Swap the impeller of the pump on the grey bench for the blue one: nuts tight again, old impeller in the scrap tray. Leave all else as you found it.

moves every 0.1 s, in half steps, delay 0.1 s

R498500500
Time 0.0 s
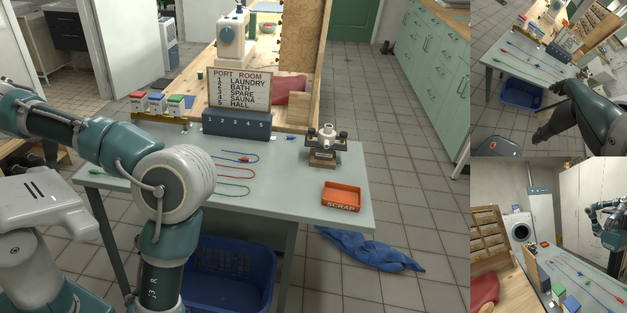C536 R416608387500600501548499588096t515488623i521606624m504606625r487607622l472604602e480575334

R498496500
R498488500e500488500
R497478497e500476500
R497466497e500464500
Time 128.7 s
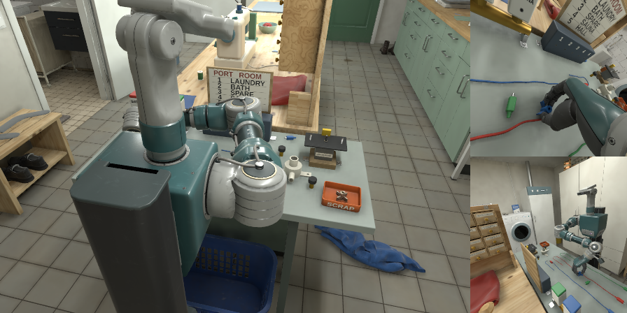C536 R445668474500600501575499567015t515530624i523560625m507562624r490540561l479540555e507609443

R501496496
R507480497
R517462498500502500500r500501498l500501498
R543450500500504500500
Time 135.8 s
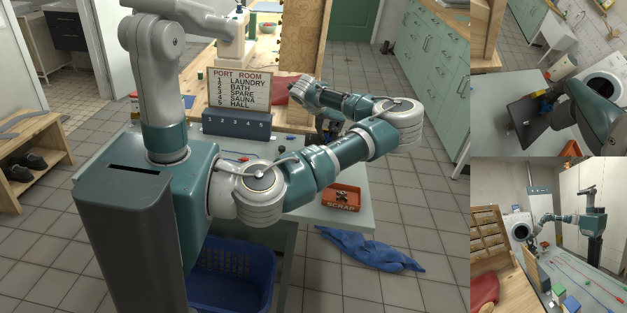C536 R578647480509600498592493538012t515533623i522559625m508561624r490543556l478542551e585588396

Rt502516495i500491497m499493497
Rt500499500i500499500m500499500
Ri500501500m500501500
Rt500499500i499502500m500501500
Rt500499500i500502500m500502500
Rt500498500i500502500m500502500
Rt500496500i501506500m499505500r500499504l500499503
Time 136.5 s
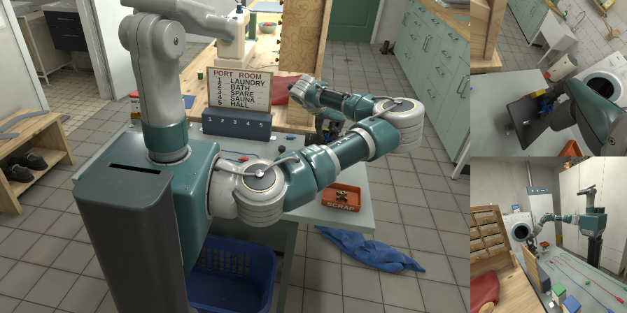C536 R578648480509600498592493538019t515529623i522562625m508564625r490543556l478542551e585588396

Rt500496501i501506500m499505500r500499503
Ri501504500m498504500r500498507l501498506
Rm499500501r500499504l500499503
R496492499t500498500i500503500m499501500
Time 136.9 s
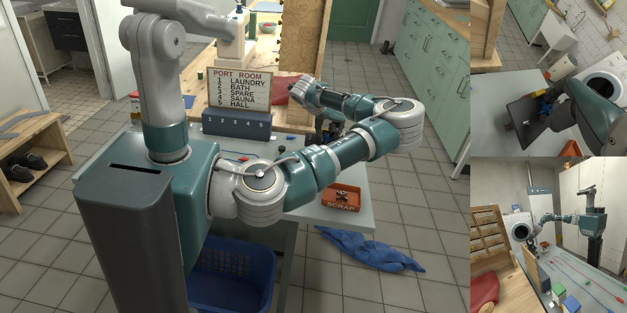C536 R578648480509600498592493538028t515525624i523568625m506569625r490541562l479540556e585588396

R496478499i500503500m500501500r500500502l500500502e498490500
R495464497e496480499
R493454494r500500502
R490458491r500500502l500500502
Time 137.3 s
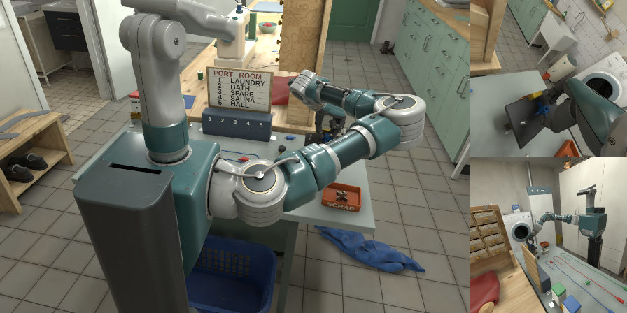C536 R577642480509600498592492538031t514524624i523570625m506570625r490541564l478540558e585584396

R484470490
R486482490
R491492496r500500501l501500501
hold
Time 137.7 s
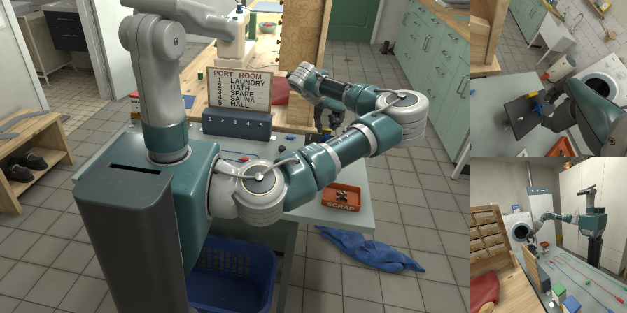C536 R575637478509600498592492538031t514524624i523571625m506570625r490541566l478539560e585583395

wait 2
Rt500498500i500502500
Rt500491502i499510502m499493496
Rt500479502i496523502m499478478
Rt501471500i494529499m500474459
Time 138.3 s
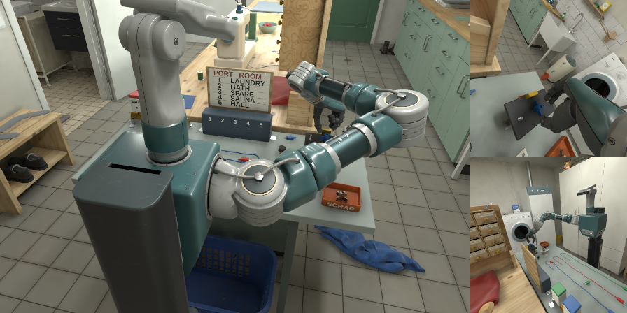C536 R575638478509600498592492538038t514518625i523577627m506565622r490541566l479539560e585583395

Rt501474497i495523496m499483460
Rm500494476
Rt500493498i497505498m501500489
hold
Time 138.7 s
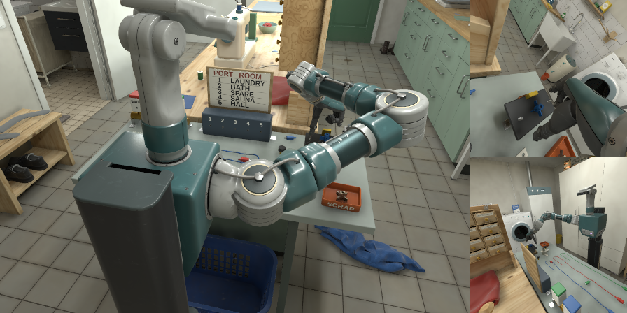C536 R575638478509600498592492538068t515489623i517602625m505543579r490541566l479539560e585583395

Rm501501496
hold
R491498496500496500500t500505501i499494501m500500499
R484498490500488502500t500511501i499488501
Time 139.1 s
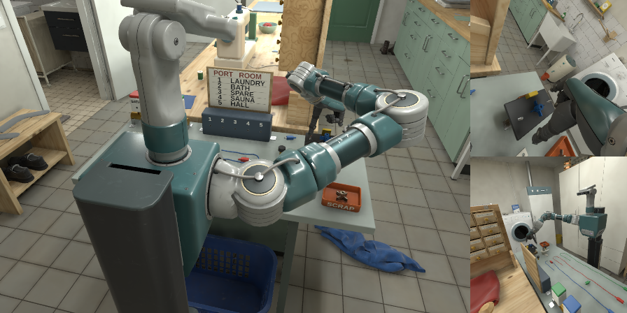C536 R575638478509600498592493539069t515489623i515602625m506544574r490541566l479539560e585583395

R473496483500478502500t500512501i500488501
R464498477500470502500t500513500
R457500473501464502500t500512500i500492499
R453502472501462504500t500513500i500491499
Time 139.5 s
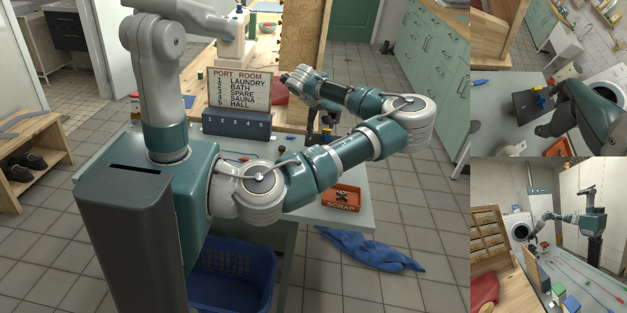C536 R568638474508600499582494556046t515505624i515589626m506544574r490541566l479539560e588584389

R453504472499460504500t500513500i500490500
R453506472499460504500t500501500i500499500e513504464
R453510472499460504500t500505500i500494500m500500499r500500499l500500499
R453512472499460504500t500499500i500498500m500500501r500499500
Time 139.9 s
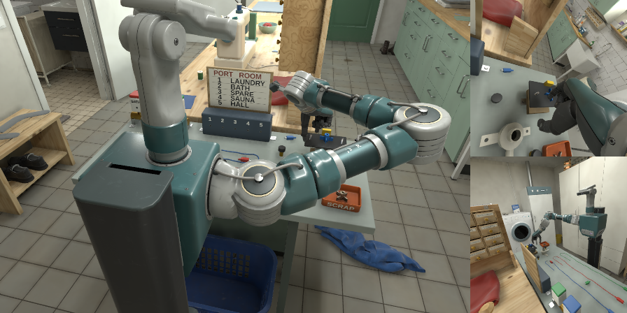C536 R560639470505600501566496575034t515514624i515581625m506544574r490541566l479539560e590585384

R457520473499460504500t500503500i500495500m500500501
R460524476499460504500t500502500i500497500m500500501
R464530479499462504500t501511499i501488499m500500498r500501498l500500499
R471536483501462504500t500500499i500499500m500500499r500501500l500500501
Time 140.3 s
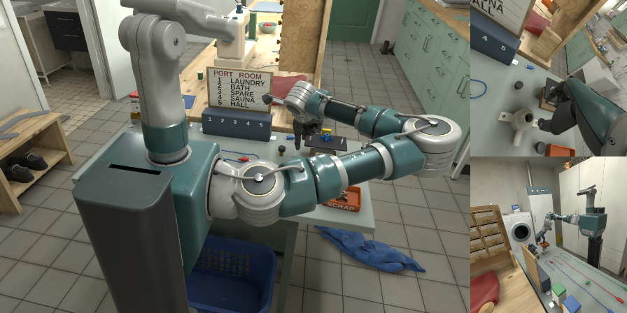C536 R551644464503600501539498592025t515519624i515574625m506544574r490540566l479539559e593589376

R480536489501468504500t499500500
R489530493500476502500t499497500m500500501r500500501
R495518497500486502500
hold
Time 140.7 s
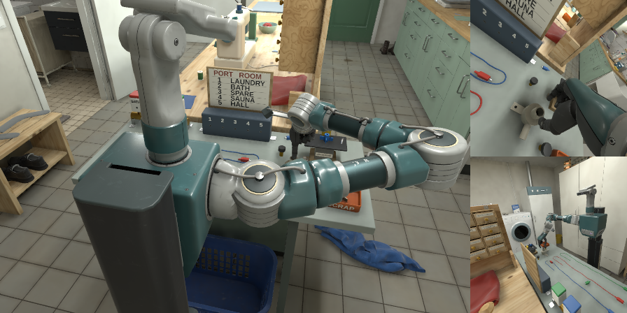C536 R548650463500600501522499598026t515518624i515575625m506543574r490541566l479539560e594593373

hold
hold
R498510500
R498524500
R499530498
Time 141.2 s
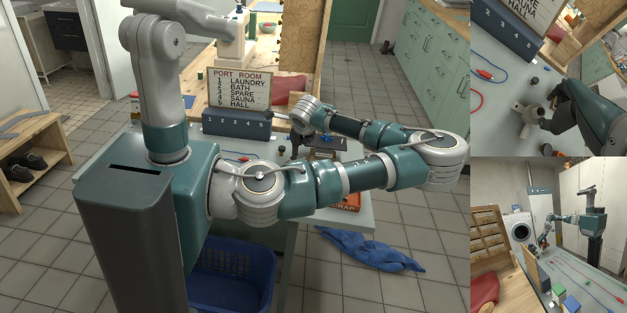C536 R548652463500600501522499598026t515519624i515575625m506543574r490541566l479539560e594594372

R499526498
R499522498
R498520500e500500502
R496512499
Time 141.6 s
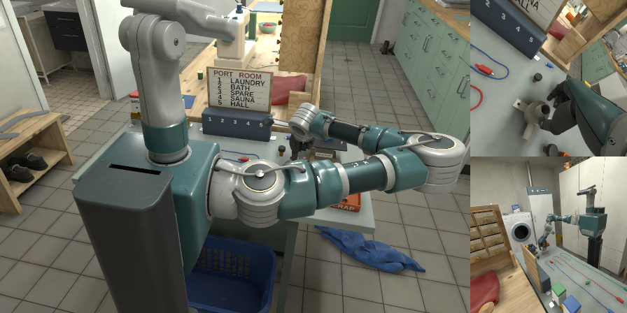C536 R549657462500600501522499598026t515519624i515575625m506543574r490541566l479539560e594595373

R496504499
hold
Rt500502501i500497500
Rt500504501i500495500
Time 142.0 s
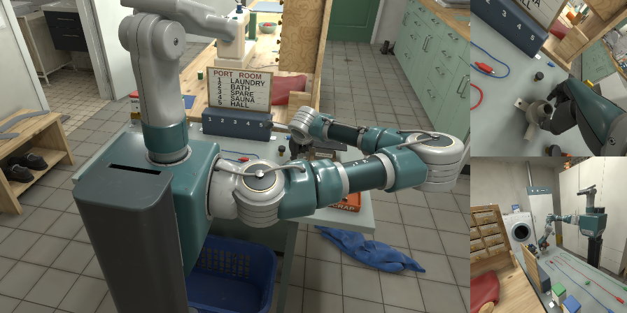C536 R548658463500600501522499598025t515519624i515575625m506543574r490541566l479539560e594595373

Rt500505500i500495500
Rt500506500i500495500
Rt500505500i500495500
Rt500504500i500495500
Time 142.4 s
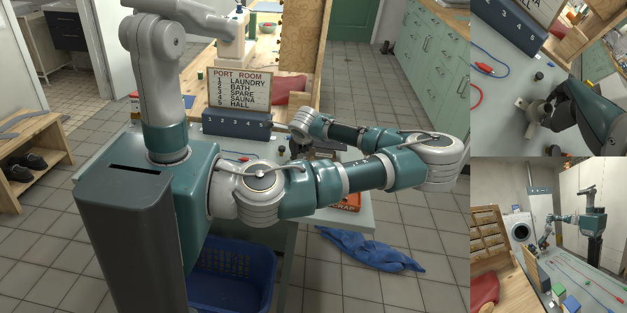C536 R548658463500600501522499598016t515525625i515569626m506543574r490541566l479539560e594595373

Rt500505500i500495500
Rt500505500i500497500
Rt500506498i500494498m500500499l500500499
Rt501512496i501487496m500500497r500500497l500500497
Rt502517494i503482494l501500497
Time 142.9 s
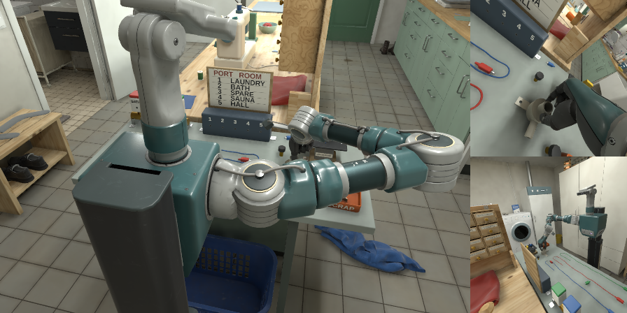C536 R548658463500600501522499598013t515527625i515567626m506543574r490541566l479539560e594595373

Rm500500497r500500497
Rm500500497r500500497l501501498
Rt501511498i501488497m500500497l500500498
Rt500506499i500492498m500500497r499500497l500500498
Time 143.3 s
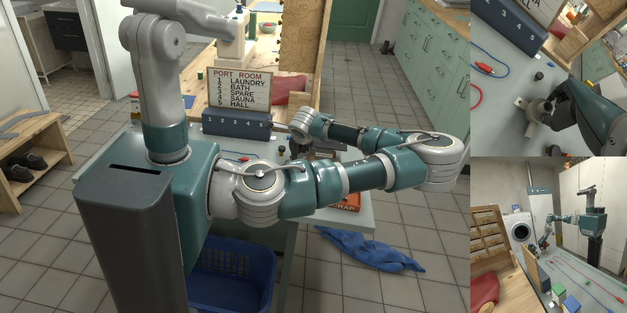C536 R548659463500600501522499598011t515529624i516565625m506544570r491541562l479540556e594595373

R498496500m500500497r499500497l500500498
R498480500t501508498i501493498m500500497l500501498
R499458498m500500497r500501498l500501498
R500432498
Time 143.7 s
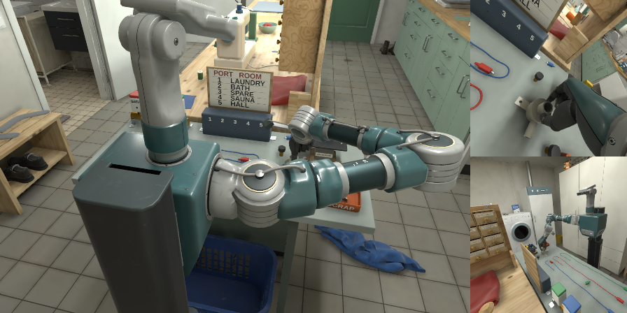C536 R549656463500600501522499598012t515527624i515566625m506544566r490540559l479540553e594594373

R505412503
R516402510i501492498m500501499r500501499l500501499
R527402517t500509498i501490498e498472491
R542410524t501511497i502488497m500501499r500501499l500501499
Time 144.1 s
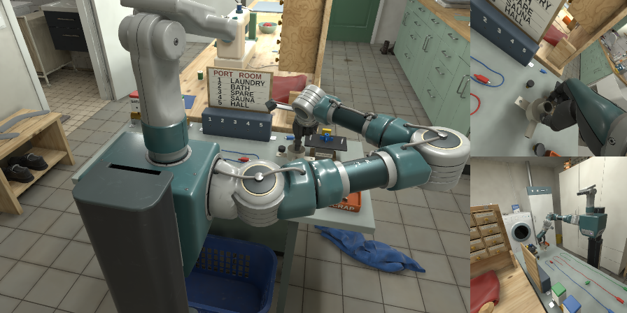C536 R551639464500600501522499598012t515528624i515566625m506544564r490542558l478541552e594589371

R552420531t501513497i502487497r500501499
R567440538t501515496i502485496
R576460545t501516496i502484495
R575488547500500500500t501517495i502483494r500501499l500500499
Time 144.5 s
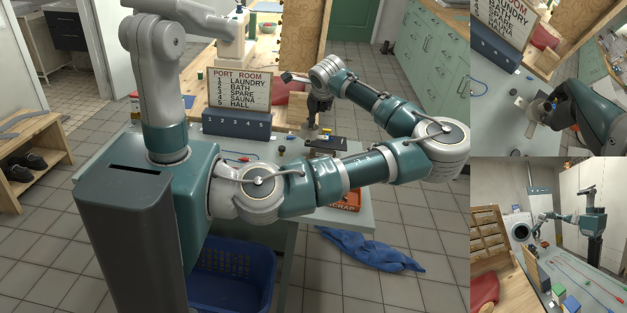C536 R562625470500600501522499598012t515528624i515565625m506545563r490542557l478542552e593586372

R566508542
R549526528
R529532515e501508502
R511530505e500502500
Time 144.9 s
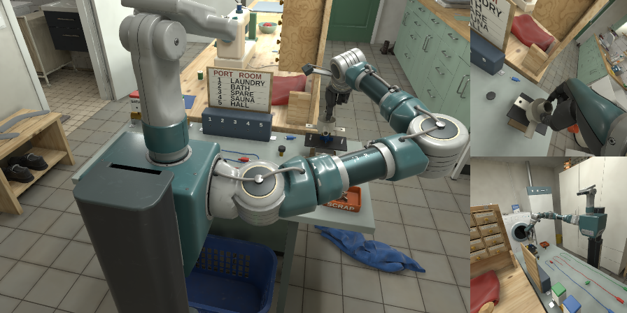C536 R577627479500600500522500598012t515528624i515565625m506545563r490543556l478542551e593587375

R500522502t501512497i502489497m500500499e500502498
Rt500507498i501493498
R496504499
Rm500500501l501500501
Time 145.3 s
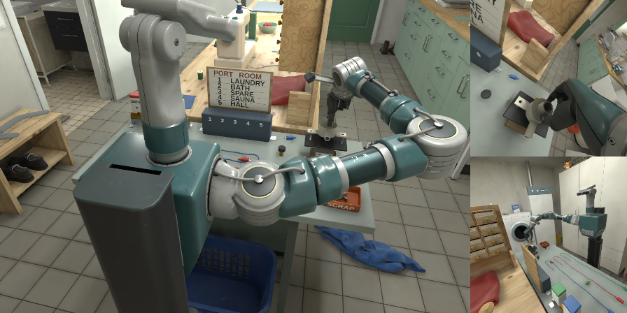C536 R577631480500600501522499598013t515528624i515565625m507545562r490543556l478542551e593588375

Rr500500501
hold
R499504496502500500500
R499510494
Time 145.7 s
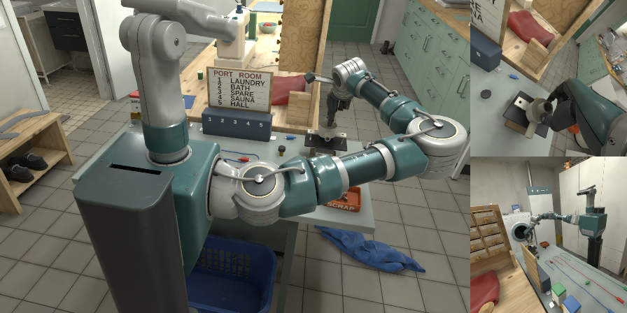C536 R578631480500600501522499598013t515527624i515565625m507545563r490543557l478542551e593588375

R499512494
R499508496
R499508498
R496508499
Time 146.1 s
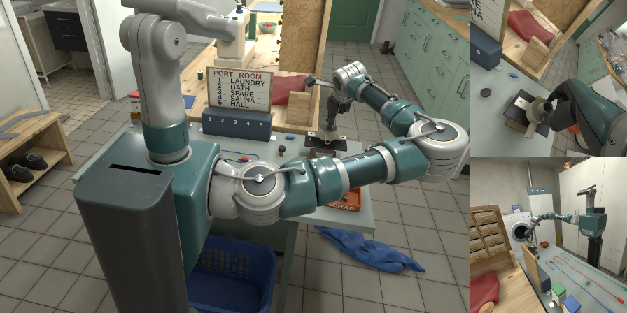C536 R578634479500600501522499598013t514527624i515565625m507545563r490543557l478542552e593589374

R496506499
hold
hold
hold
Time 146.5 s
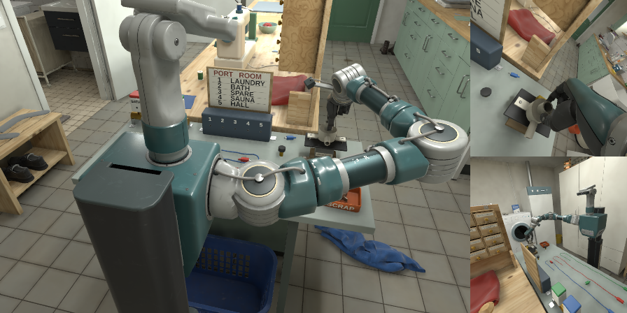C536 R578635480500600501522499598013t514527624i515565625m507545563r490543557l478542552e593589374

R499504498
R499512498
R499518498
R496516499
R496510499
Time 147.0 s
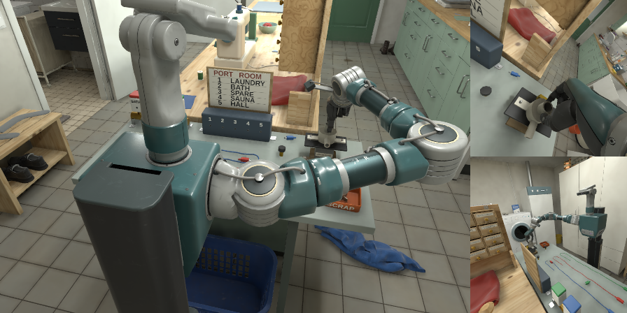C536 R578638479500600501522499598013t514527624i515565625m507545563r490543557l478542552e593590374

hold
Rt501509498
Rt502510498i502490498
Rt501509498i501492498
Rt500503499i500497499
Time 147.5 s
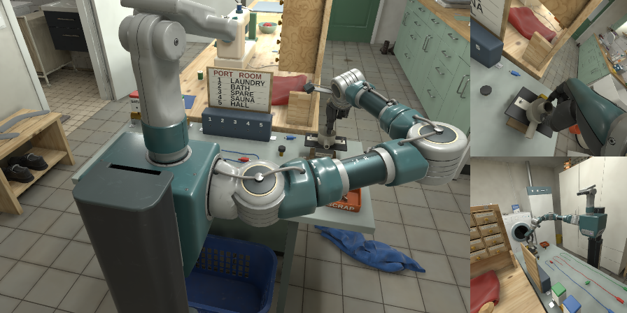C536 R578638480500600502522499598012t515528624i515565625m507545563r490543557l478542552e593590374

Rt500499500i500501500
Rt500498500i500501500
Rt500498500i500502500
Rt500497500i500502500
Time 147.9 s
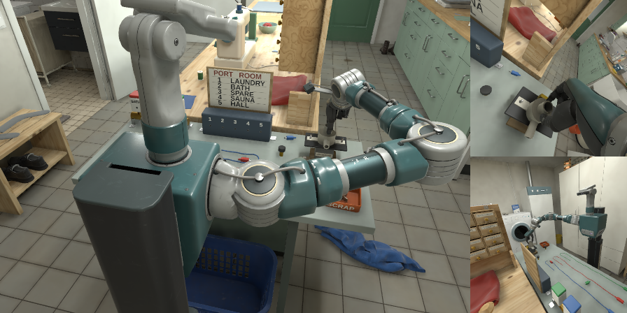C536 R578639480500600501522499598015t515526624i515567625m507545563r490543557l478542552e593590374

Ri500502500
Ri500502500m500499504r500498503l500498502
R499494498t500497500i500503500m500499507r500499504l500499503
R499472498t500495500i500506500m500499507r500498506l500498505
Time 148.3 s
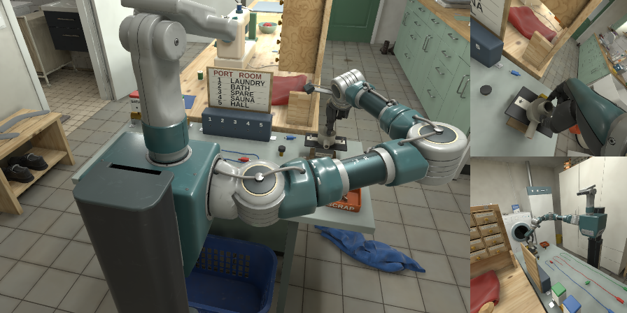C536 R578639480500600501522499598018t514523624i515570625m507544566r490542558l478541553e593590374

R494452499t500498500i500502500m500500506r500500504
R485452501500496500500t501500500m500500504l500500503
R472472504500492500500r500500502l500500502
R453500509500488500500
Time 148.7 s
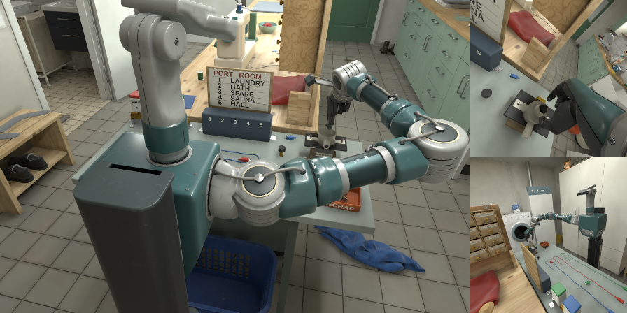C536 R576631480499600501520499598022t515521624i515573625m507544573r490542563l478540557e593588375

R433524515500484498500m500500501
R420542518500482498500r500499501l501500501e492500533
R415554519500480500500e489498538
R414560517500478500500r500499501
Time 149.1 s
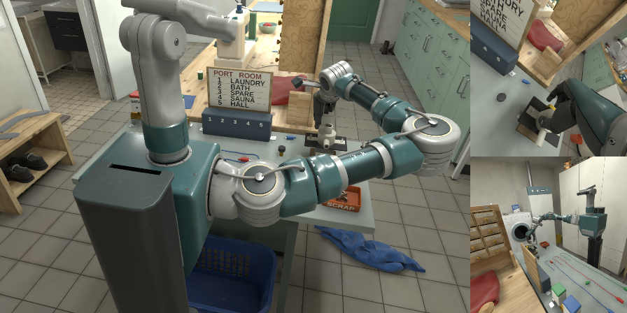C536 R565635483500600501511499599022t515521624i515572625m507543574r490541565l478540558e592588379

R418564518500478500500l500499501
R426564516500480500500
R435562513500480500500
R453550509500484498500
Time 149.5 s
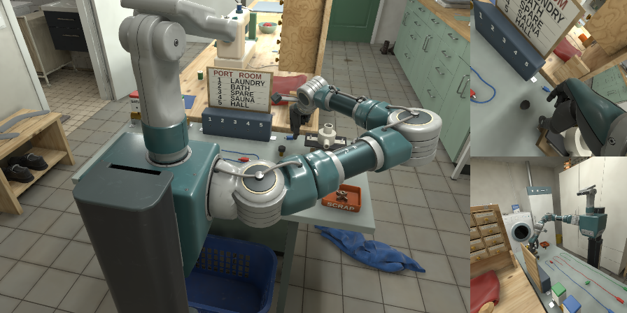C536 R547650487500600501494499600022t515521624i515572625m507543574r490540566l479539560e589591390

R470536505500490498500
R485520501
hold
hold
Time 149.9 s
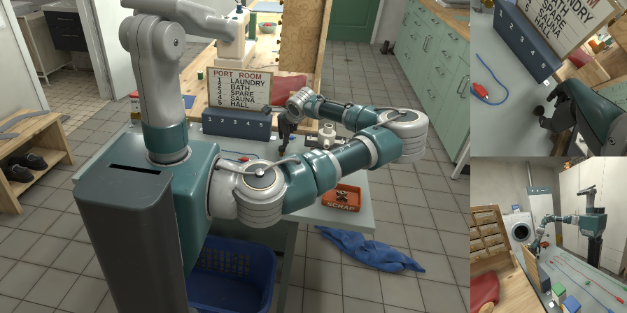C536 R542657488500600501488499599022t515521624i515572625m507543574r490540566l479539560e588593393

hold
R498512500
R498528500
R498534500
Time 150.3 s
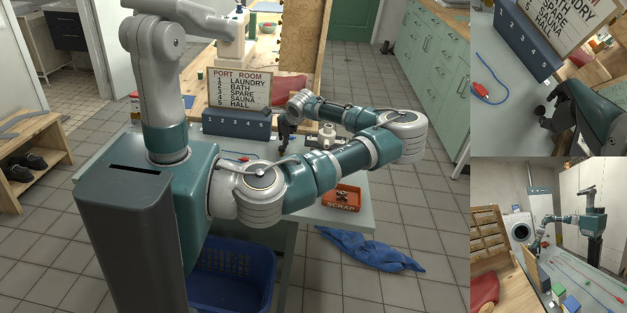C536 R542660488500600501488499599022t515521624i515572625m507543574r490540566l479539560e588594394

R498528500e499506504
R499516498
hold
hold
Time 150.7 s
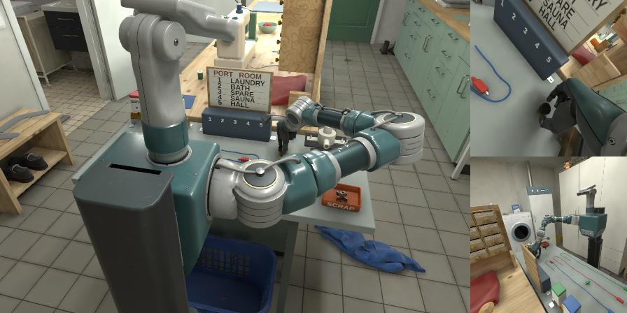C536 R542664488500600501488499599022t515521624i515572625m507543574r490540566l479539560e587595394

Rt500502500i500498500
Rt500504500i500496500
hold
Rt500503500i500496500
Rt500503500i500496500
Rt500503500i500496500
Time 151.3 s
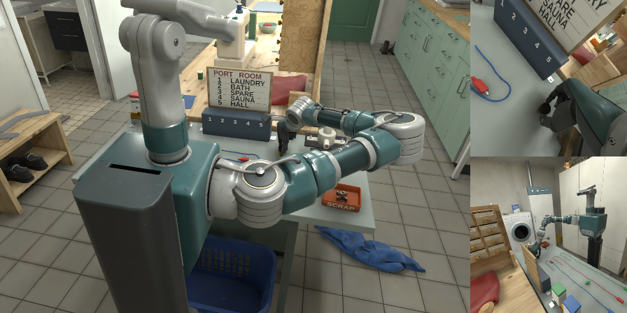C536 R542664488500600501488499599015t515525624i515568625m507543574r490540566l479539560e587595394

Rt500503500i500496500
Rt500499500i500496500
Rt500504499i501495499l500500499
R496500499t501511497i502490497m500500497r500500498l501500497
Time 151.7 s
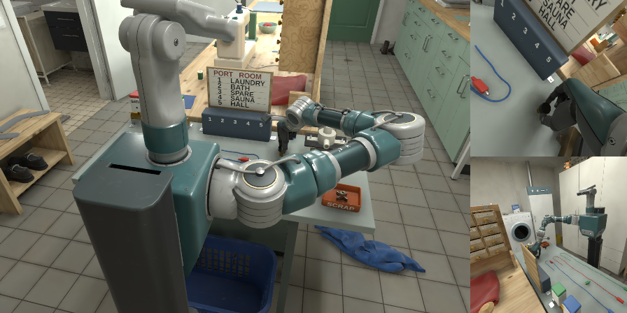C536 R542664488500600501488499599013t515526624i515565626m507543574r490540566l479539560e587595394

Rt501518495i502485495r500500497
Ri502486495m500500497l501501497
Ri502486495m500500497r500500497l501500497
Rm500500497r500500497l500500498
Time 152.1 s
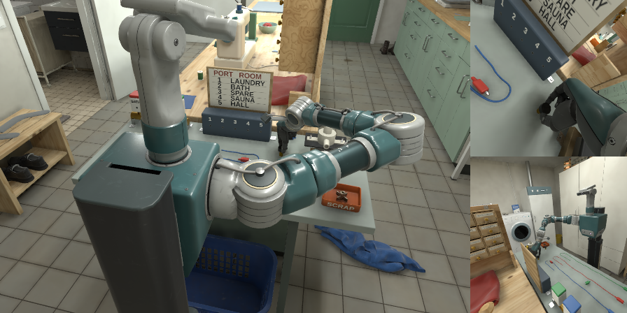C536 R542664488500600501488499599011t515528624i515564625m507544571r491540563l479539557e587595394

Rt502517496m500500497l500500498
R499496498500498500500m500500497r499500497l500500498
R499482498500496500500
R503464497500492500500i502485495m500500497r500501497l500501498
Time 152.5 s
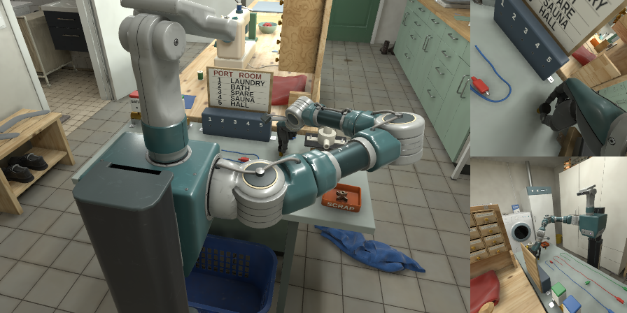C536 R542664488500600501487499599010t515528624i516564625m507544567r491540560l479539554e587595394

R512444495502482500500
R525434491500472500500m500500497
R538430488500468500500m500501498r499501499l500501499
R547432484500466500500
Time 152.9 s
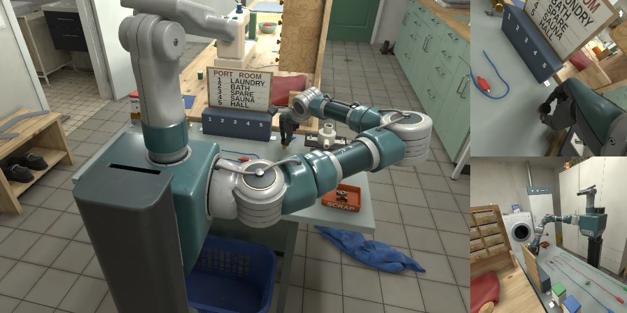C536 R545654487500600501476499597010t515529624i515564625m507544564r491541557l479540552e589592390

R553436484500464500500e509492471
R555440484500464500500r500502499l500501499
R551450485500468500500
R544462486500472500500
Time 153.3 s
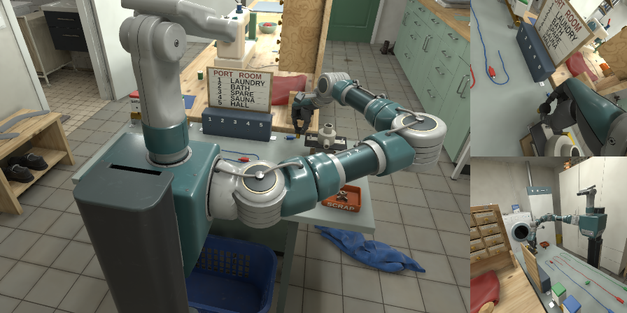C536 R556641484500600501453499588011t515529624i515564625m507545563r490542556l478541551e591591385

R534480487500480500500
R523492491500486500500
R512500495
hold
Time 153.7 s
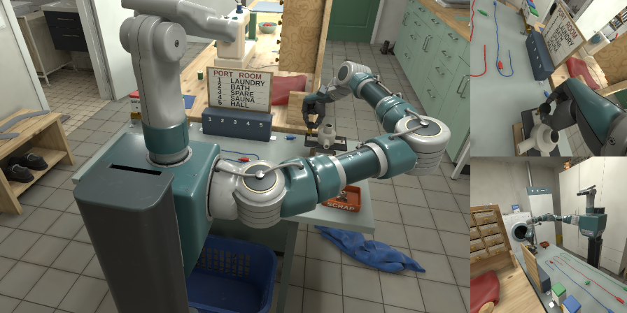C536 R564636482499600501440499580011t515529624i515564625m507545563r490543556l478542551e591592383

hold
hold
R498504500
R498508500
R498510500
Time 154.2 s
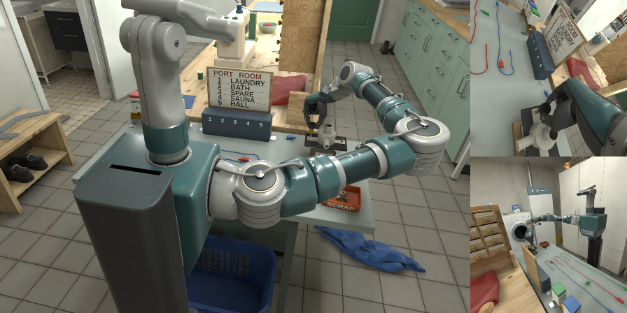C536 R565637482500600501440499580011t515529624i515564625m507545563r490543556l478542551e591593383

R499508498
R499508498
R496506499
R496504499
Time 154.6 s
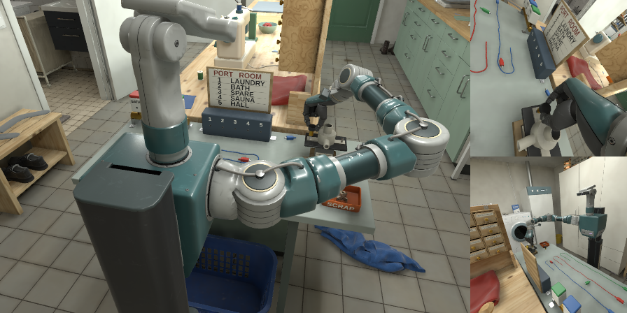C536 R565639482500600501440499580011t515529624i515564625m507545563r490543556l478542551e591593383

Rt503516495i502485496
hold
hold
R497500497t502518494i503481494
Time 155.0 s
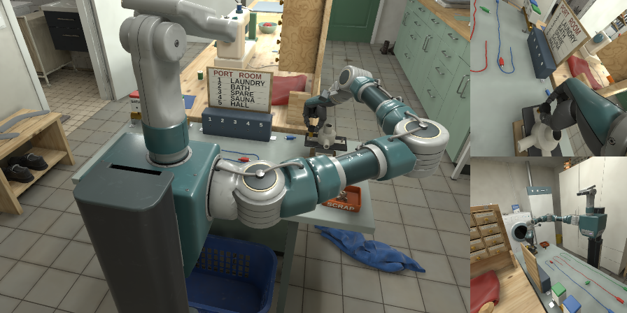C536 R565640483500600501440499580011t516529624i515565625m507545563r490543556l478542551e591593383

R496504499t502519494i504480493
R496508499t502521493i504478492
R496508499500504498500t501520494i503480493
R497504497500534500500t501519495i502481494
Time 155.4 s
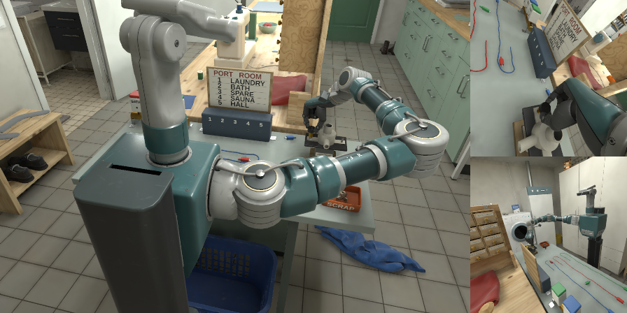C536 R565641483500600501440499580010t516529624i516564625m507545563r490543556l478542551e592594383

R497502497500566500500t502518494i502482494e506484473
R499502498500582500500t503517495i502485495
R499504498500586500500t503514496i502487496
R496504499498586500500t503512497i502489497
